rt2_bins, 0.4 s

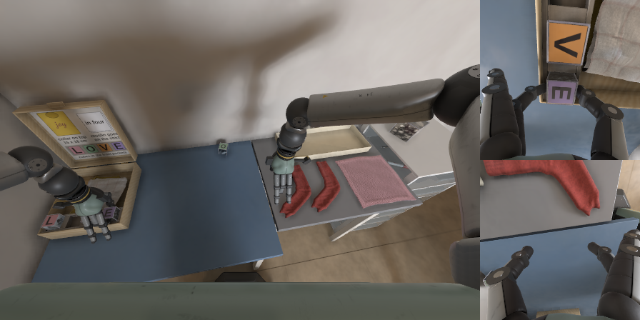R 499 -137 948, -3 6 -100, -99 -11 3, 90, tips 0 -54 145, 23 99 132, 0 53 146, -23 103 129. L 379 485 899, -1 0 -100, 99 15 0, 41, tips 0 32 145, 23 -90 139, 0 -27 146, -23 -88 141. Base. Head 0 52. Camera 130 2 1546, 61 0 -79, 0 -100 0

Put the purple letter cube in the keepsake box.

0 128 128 128 128 128 128 73 128 128 128 128 128 128 128 128 128 128 128 128 128 128 128 128 128 128 141 128 139 129 128 125 125 128 114 129 128 123 125 128 128 128 128 128
